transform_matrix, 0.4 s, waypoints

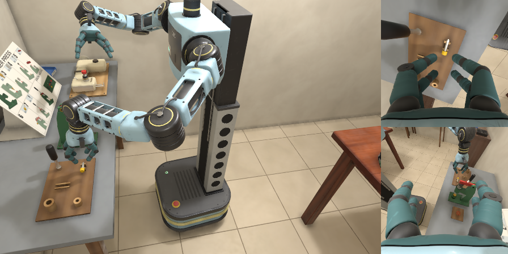R 421 -141 1103, -7 89 -46, 98 16 15, 112, tips 19 -66 131, 19 66 131, -19 66 131, -19 -66 131. L 517 220 886, 18 -6 -98, -97 -17 -17, 26, tips 18 21 131, 19 -21 131, -19 -21 131, -19 21 131. Base. Camera 352 908 1574, -25 -71 -66, -95 30 4
right matrix: -0.206 0.976 -0.070 0.421 0.438 0.156 0.886 -0.141 0.875 0.152 -0.459 1.103; gripper: 0.112; thumb: 0.019 -0.066 0.131; index: 0.019 0.066 0.131; middle: -0.019 0.066 0.131; ring: -0.019 -0.066 0.131
left matrix: 0.158 -0.971 0.182 0.517 -0.984 -0.171 -0.056 0.220 0.085 -0.170 -0.982 0.886; gripper: 0.026; thumb: 0.018 0.021 0.131; index: 0.019 -0.021 0.131; middle: -0.019 -0.021 0.131; ring: -0.019 0.021 0.131
base: 0.000 0.000 0.000

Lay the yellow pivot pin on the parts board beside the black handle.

right matrix: -0.206 0.976 -0.070 0.421 0.437 0.156 0.886 -0.141 0.876 0.152 -0.458 1.103
left matrix: -0.101 -0.973 0.206 0.528 -0.995 0.099 -0.020 0.236 -0.001 -0.207 -0.978 0.834; ring: -0.019 0.020 0.131
